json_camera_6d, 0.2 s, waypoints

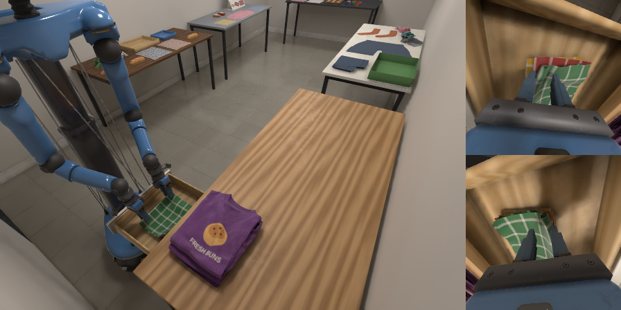R -451 320 1214, 31 78 55, -79 -11 61, 31. L -356 217 1319, 27 82 51, 79 11 -60, 32. Base. Camera 1798, -4 -73 -68
{"right": {"position": [-0.451, 0.320, 1.214], "rotation": [-0.535, 0.617, -0.577, -0.786, -0.113, 0.608], "gripper": 0.031}, "left": {"position": [-0.356, 0.217, 1.319], "rotation": [0.547, -0.565, 0.618, 0.792, 0.110, -0.601], "gripper": 0.032}, "base": [0.000, 0.000, 0.000]}

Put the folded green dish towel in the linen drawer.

{"right": {"position": [-0.459, 0.316, 1.218], "rotation": [-0.537, 0.614, -0.578, -0.805, -0.168, 0.570], "gripper": 0.031}, "left": {"position": [-0.364, 0.213, 1.322], "rotation": [0.546, -0.567, 0.617, 0.810, 0.170, -0.561], "gripper": 0.031}, "base": [0.000, 0.000, 0.000]}
